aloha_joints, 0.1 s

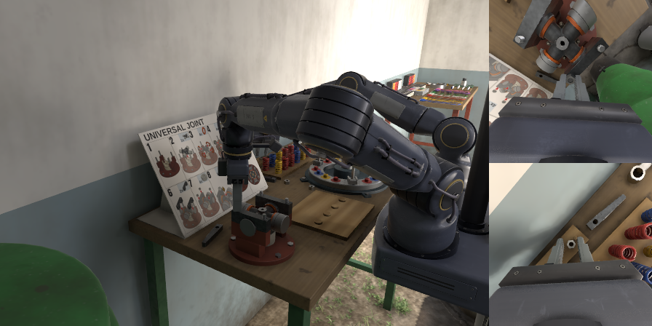R joints -5 70 -9 41 -38 54 61, 749 -252 895, 35 -31 -88, -67 -74 0, 27. L joints 65 42 77 100 -62 82 -117, 438 344 981, 0 0 -100, -60 80 0, 16. Torso joints 533. Base. Camera -44 1003 1375, 54 -77 -34, -82 -58 1
[1.131, 0.739, 1.345, 1.748, -1.082, 1.429, -2.038, 0.15, -0.084, 1.229, -0.153, 0.710, -0.666, 0.935, 1.062, 0.25, 0.533, 0.000, 0.000, 0.000]

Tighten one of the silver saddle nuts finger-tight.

[1.137, 0.758, 1.365, 1.750, -1.098, 1.445, -2.081, 0.08, -0.085, 1.229, -0.153, 0.711, -0.666, 0.935, 1.062, 0.25, 0.533, 0.000, 0.000, 0.000]
